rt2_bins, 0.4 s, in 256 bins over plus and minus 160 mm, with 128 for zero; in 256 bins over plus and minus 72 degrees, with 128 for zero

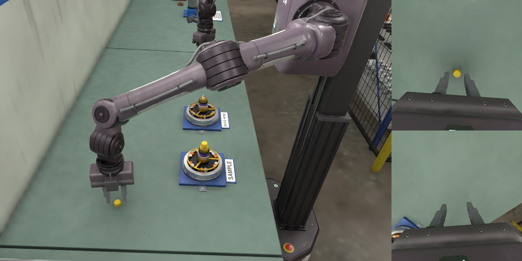R 367 -341 122, 0 0 -100, -57 -82 0, 47. L 592 419 33, 0 0 -100, -98 -19 0, 34. Base. Camera 377 1003 762, 0 -78 -62, -100 -4 5

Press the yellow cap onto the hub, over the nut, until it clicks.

0 128 128 128 128 128 128 146 128 127 115 128 128 128 175 128 128 128
